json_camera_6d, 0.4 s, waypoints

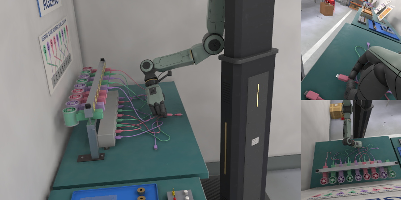R 73 82 1614, 33 88 34, -8 39 -92, 0, tips 22 46 128, 25 65 130, 8 54 78, -13 51 69. Base. Camera 713, -7 -92 -38
{"arm": {"position": [0.073, 0.082, 1.614], "rotation": [0.940, -0.278, -0.198, -0.080, 0.386, -0.919], "gripper": 0.000, "thumb": [0.022, 0.046, 0.128], "index": [0.025, 0.065, 0.130], "middle": [0.008, 0.054, 0.078], "ring": [-0.013, 0.051, 0.069]}, "base": [0.000, 0.000, 0.000]}

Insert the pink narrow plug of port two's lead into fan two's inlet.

{"arm": {"position": [0.053, 0.053, 1.597], "rotation": [0.901, -0.225, -0.370, -0.266, 0.385, -0.884], "gripper": 0.000, "thumb": [0.023, 0.049, 0.126], "index": [0.026, 0.062, 0.129], "middle": [0.008, 0.054, 0.078], "ring": [-0.013, 0.051, 0.069]}, "base": [0.000, 0.000, 0.000]}
